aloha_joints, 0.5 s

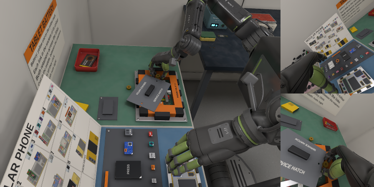R joints 122 44 -126 130 66 -83 120, 424 -213 41, -1 0 -100, 83 -56 -1, 24, tips 15 27 125, 24 67 125, 6 66 125, -10 40 66, -22 39 59. L joints 114 70 -73 118 88 -96 47, 409 296 248, 0 0 -100, -100 0 0, 96, tips 15 12 123, 21 -106 124, 4 -106 125, -13 -107 122, -28 -104 102. Torso joints 337. Base. Camera 575 534 710, -7 -68 -73, -100 3 7
[1.984, 1.225, -1.267, 2.062, 1.543, -1.679, 0.826, 1.00, 0.015, 0.012, 0.123, 0.021, -0.106, 0.124, 0.004, -0.106, 0.125, -0.013, -0.107, 0.122, -0.028, -0.104, 0.102, 2.122, 0.769, -2.191, 2.272, 1.151, -1.448, 2.097, 0.26, 0.015, 0.027, 0.125, 0.024, 0.067, 0.125, 0.006, 0.066, 0.125, -0.010, 0.040, 0.066, -0.022, 0.039, 0.059, 0.337, 0.000, 0.000, 0.000]

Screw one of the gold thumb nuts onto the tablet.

[1.984, 1.224, -1.268, 2.061, 1.542, -1.680, 0.825, 1.00, 0.015, 0.012, 0.123, 0.021, -0.106, 0.124, 0.004, -0.106, 0.125, -0.013, -0.107, 0.122, -0.028, -0.104, 0.102, 2.122, 1.136, -2.193, 2.279, 1.123, -0.911, 0.999, 0.25, 0.015, 0.027, 0.125, 0.025, 0.067, 0.125, 0.006, 0.066, 0.125, -0.010, 0.040, 0.066, -0.021, 0.039, 0.059, 0.336, 0.000, 0.000, 0.000]
